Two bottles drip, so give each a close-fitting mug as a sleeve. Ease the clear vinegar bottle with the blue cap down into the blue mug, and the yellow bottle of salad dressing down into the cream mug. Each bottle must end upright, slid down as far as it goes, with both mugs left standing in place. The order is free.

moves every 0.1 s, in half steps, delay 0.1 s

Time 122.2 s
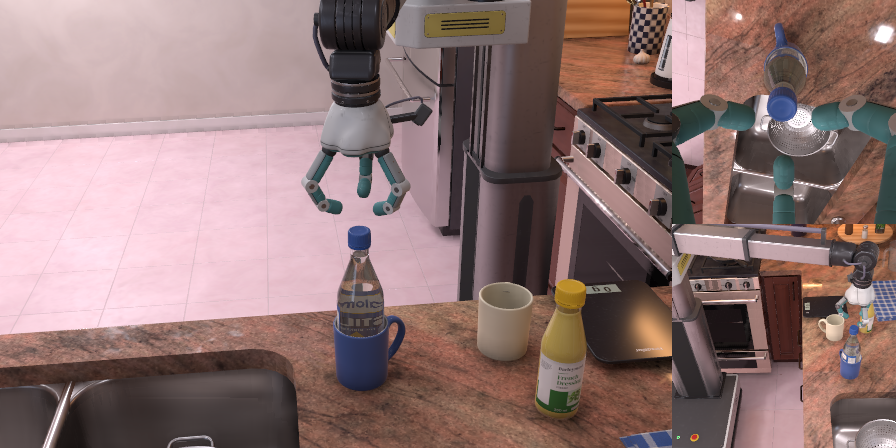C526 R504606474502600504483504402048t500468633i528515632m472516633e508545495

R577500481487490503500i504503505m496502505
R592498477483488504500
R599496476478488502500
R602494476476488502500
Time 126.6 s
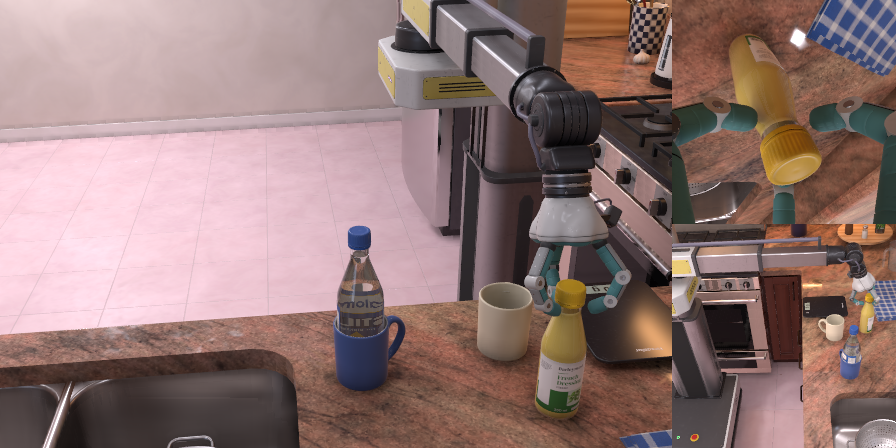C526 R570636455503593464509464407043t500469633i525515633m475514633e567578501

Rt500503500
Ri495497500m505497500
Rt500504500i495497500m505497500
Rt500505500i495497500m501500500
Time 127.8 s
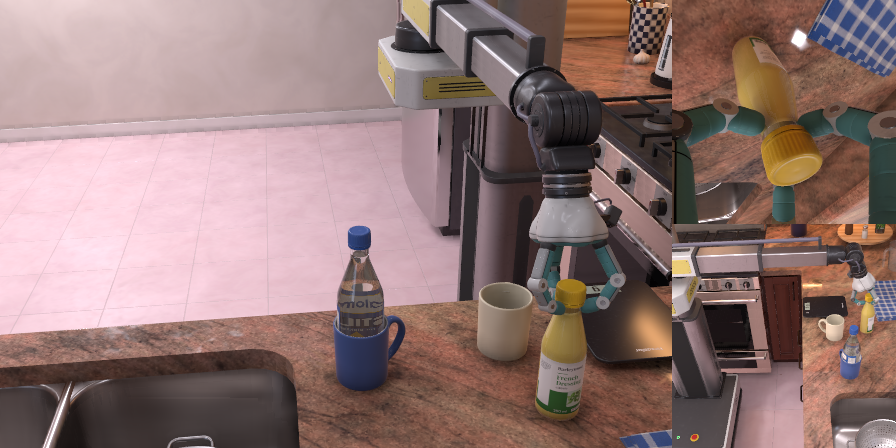C526 R570636455503594465509465407028t500475631i517510632m482510632e567578501

R500492500t500518489i476485478m526486478e498494504
R500480500i475485478m526486477e498482504
R499464498e498466504
R500450503t500519487i475488479m526488479e498458507
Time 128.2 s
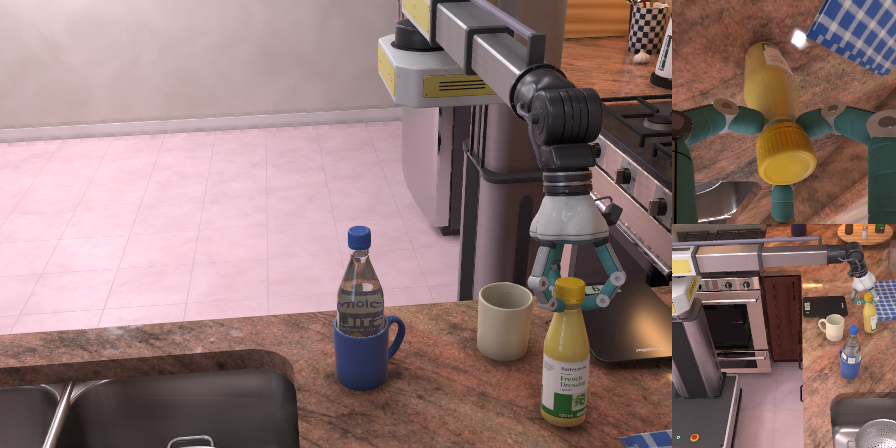C526 R570635455503594465509465407026t500475632i517509631m482509632e567576501

R500438503e497456513
R500440503e499456511
R500442503e498456507
R500442503e500456503
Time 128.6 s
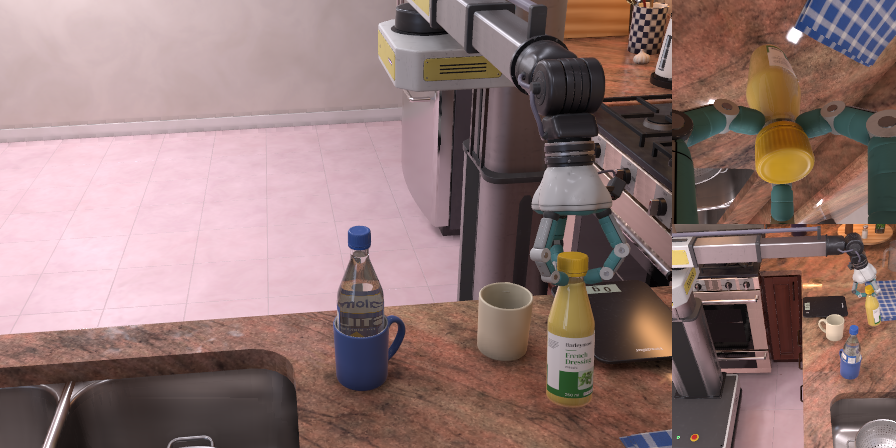C526 R570624455503593463509462408026t500475633i517509632m482508632e567567502

R500442500e500456503
R500442500e500456503
R501442502e500456503
R500446503e498456501
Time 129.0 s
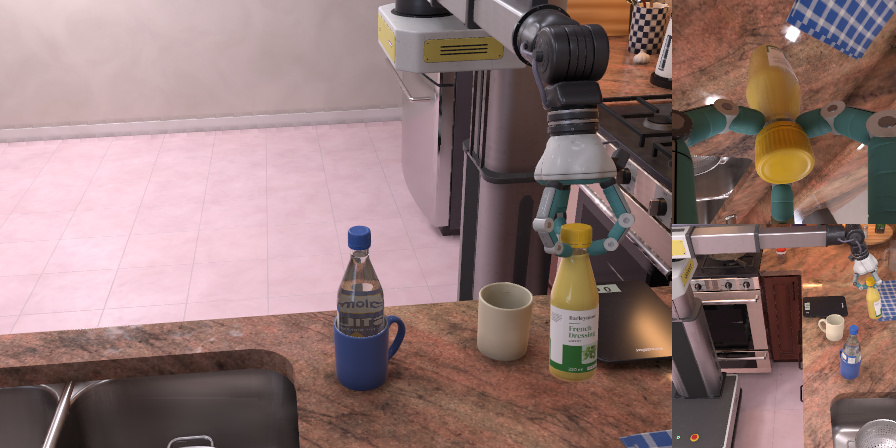C526 R570614455503593462509462408026t500476633i517509632m482508632e567557502

R500456503e499456496
R498472501t500519486m526489479e499472493
Re499492498
hold
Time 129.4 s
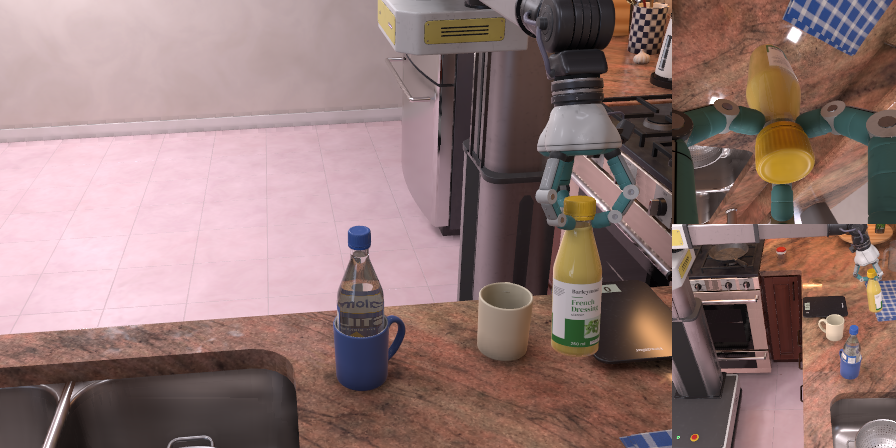C526 R570606455503593464509464407026t500476633i517509632m482508632e567548501

hold
hold
R497498515
R492498532
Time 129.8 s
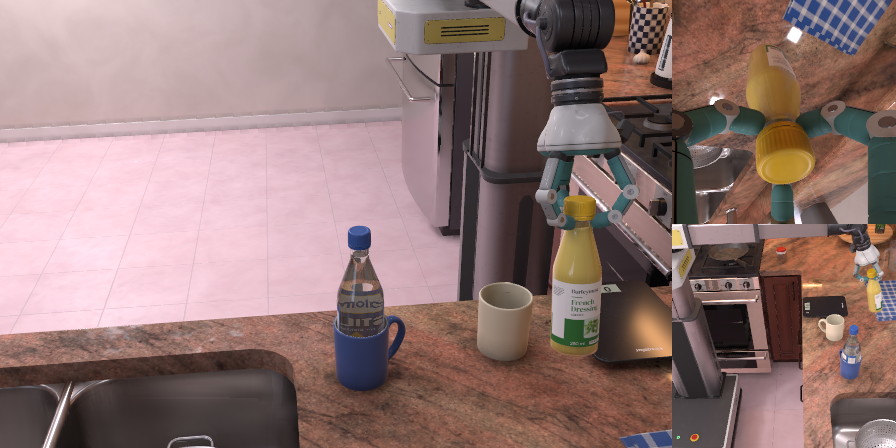C526 R570606455503593464509464407026t500476632i517509632m482508632e567548501

R486498550
R482498561m527490479
R480500570500502500500
R477502576503502500500
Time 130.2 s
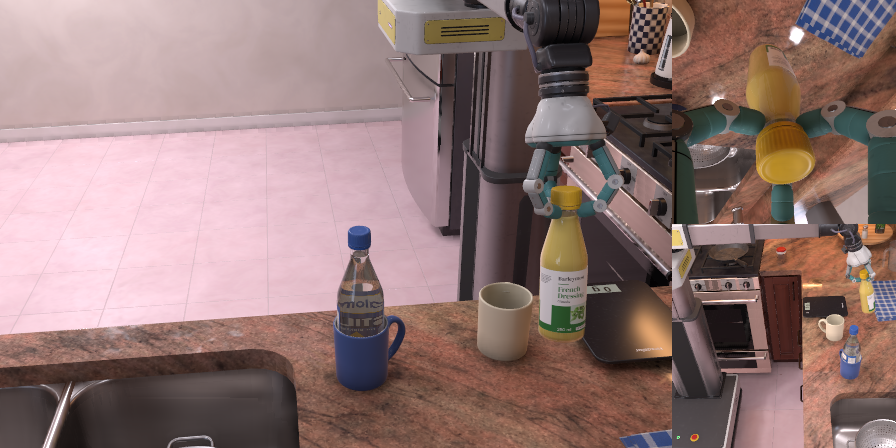C526 R568606464503593464509464407026t500476632i517509632m482509632e565548510

R478504567511502501500
R479508553517502502500
R480510542518502500500
R480510539518502500500
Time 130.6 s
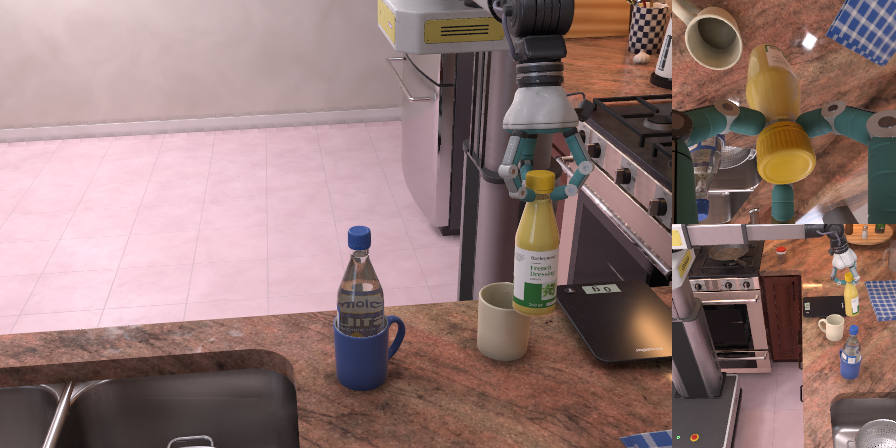C526 R563607478502596471508471405026t500476632i517509632m482509632e561548521

R483506540517502502500
R486504540514502501500
R488502533507502499500
R491500523
